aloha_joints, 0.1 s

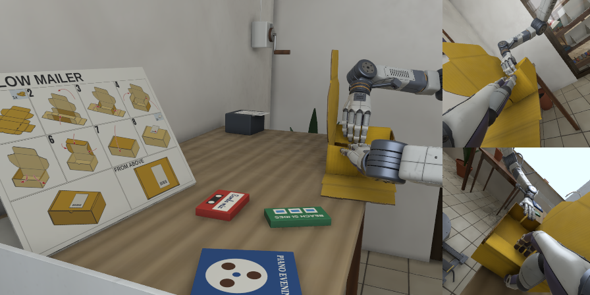R joints 60 34 -59 79 101 -74 -61, 569 -101 832, 0 12 -99, -8 99 12, 56, tips 15 13 125, 21 84 125, 4 84 125, -12 81 121, -27 79 109. L joints 33 52 -48 91 127 -46 -80, 526 163 781, 16 -52 -84, -23 81 -54, 30, tips 55 -104 74, 26 -144 97, 4 -153 102, -18 -144 98, -39 -121 88. Torso joints 612. Base. Camera 484 1091 1079, 40 -89 -24, -91 -41 0
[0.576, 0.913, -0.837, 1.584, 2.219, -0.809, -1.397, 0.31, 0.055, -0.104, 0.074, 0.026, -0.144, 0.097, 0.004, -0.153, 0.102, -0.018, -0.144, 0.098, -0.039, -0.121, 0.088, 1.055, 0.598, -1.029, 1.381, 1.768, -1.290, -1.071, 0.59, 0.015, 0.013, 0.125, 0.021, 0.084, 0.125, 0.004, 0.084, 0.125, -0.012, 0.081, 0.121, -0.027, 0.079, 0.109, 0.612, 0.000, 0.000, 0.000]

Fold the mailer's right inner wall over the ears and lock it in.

[0.592, 0.905, -0.862, 1.572, 2.188, -0.810, -1.378, 0.28, 0.055, -0.104, 0.074, 0.031, -0.137, 0.103, 0.004, -0.153, 0.102, -0.021, -0.138, 0.104, -0.039, -0.120, 0.088, 1.049, 0.591, -1.044, 1.347, 1.751, -1.299, -1.086, 0.43, 0.015, 0.014, 0.125, 0.021, 0.078, 0.125, 0.004, 0.080, 0.125, -0.012, 0.080, 0.122, -0.027, 0.079, 0.109, 0.611, 0.000, 0.000, 0.000]
